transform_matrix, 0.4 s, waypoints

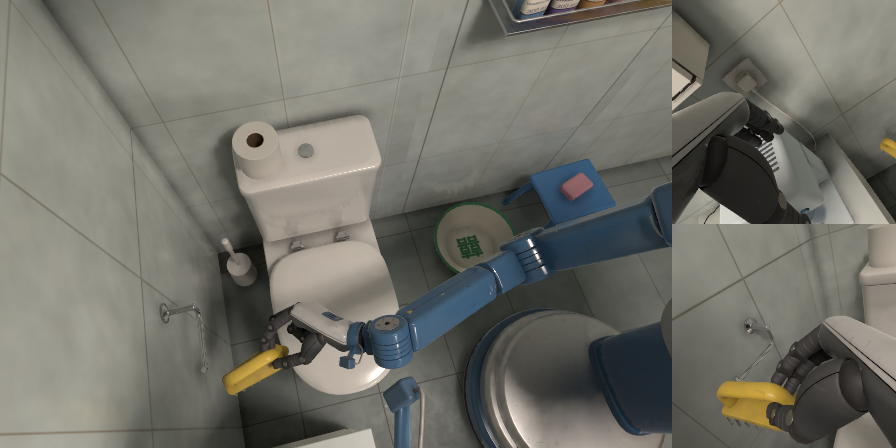R 874 -264 786, 77 26 -59, 32 -95 1, 20, tips 21 45 176, 33 87 178, 9 86 177, -15 61 79, -31 59 73. L 834 -9 1251, 0 0 -100, -100 0 0, 136, tips 22 15 175, 30 -149 177, 6 -149 178, -18 -150 173, -40 -147 146. Camera 772 -90 1849, -9 -39 -92, -97 23 0
right matrix: 0.554 0.322 0.768 0.874 0.195 -0.947 0.256 -0.264 0.809 0.008 -0.587 0.786; gripper: 0.020; thumb: 0.021 0.045 0.176; index: 0.033 0.087 0.178; middle: 0.009 0.086 0.177; ring: -0.015 0.061 0.079; little: -0.031 0.059 0.073
left matrix: 0.001 -1.000 -0.001 0.834 -1.000 -0.001 0.003 -0.009 -0.003 0.001 -1.000 1.251; gripper: 0.136; thumb: 0.022 0.015 0.175; index: 0.030 -0.149 0.177; middle: 0.006 -0.149 0.178; ring: -0.018 -0.150 0.173; little: -0.040 -0.147 0.146

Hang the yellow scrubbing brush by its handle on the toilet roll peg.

right matrix: 0.543 0.359 0.759 0.971 0.208 -0.933 0.293 -0.241 0.813 -0.002 -0.582 0.751; gripper: 0.005; thumb: 0.025 0.072 0.166; index: 0.031 0.074 0.173; middle: 0.008 0.073 0.172; ring: -0.015 0.062 0.079; little: -0.030 0.059 0.073
left matrix: 0.001 -1.000 -0.001 0.834 -1.000 -0.001 0.002 -0.009 -0.002 0.001 -1.000 1.251
